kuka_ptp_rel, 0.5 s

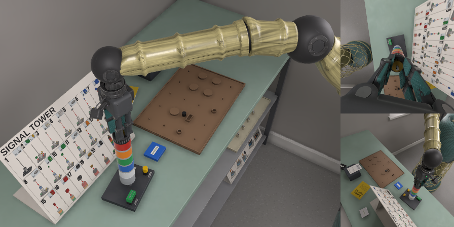R joints 134 -15 43 53 -21 -84 150, 806 250 302, 0 -1 -100, 96 -29 0, 24. Torso joints 518. Base. Camera 307 757 1122, 37 -57 -74, -84 -54 0

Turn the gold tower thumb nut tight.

PTP_REL {A1 0.49, A2 -0.39, A3 -1.20, A4 0.15, A5 1.40, A6 0.35, A7 5.27}
GRIP(0.1)
